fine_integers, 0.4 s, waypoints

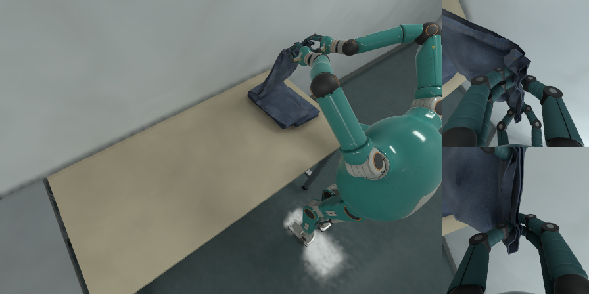R 664 -135 403, 92 11 -38, 38 2 93, 0, tips 0 -9 146, 12 7 147, -12 7 147. L 664 -25 401, 89 -26 -37, 36 -11 93, 1, tips 0 11 147, 12 -8 148, -12 -6 148. Base. Camera -20 960 1195, 43 -35 -83, -59 -81 3
66439,-13507,40290,14312,15814,10863,0,0,-922,14588,1151,663,14728,-1152,722,14691,66377,-2500,40086,16473,12255,8342,149,0,1126,14670,1152,-823,14772,-1151,-644,14760,0,0,0

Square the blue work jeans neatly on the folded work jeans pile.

77012,-13355,42356,13636,15037,11550,0,0,2292,12503,1151,-1906,13211,-1151,-1817,13250,76978,-2151,42087,15639,11649,8809,0,0,-2310,12501,1152,1929,13292,-1151,2045,13222,12,0,0
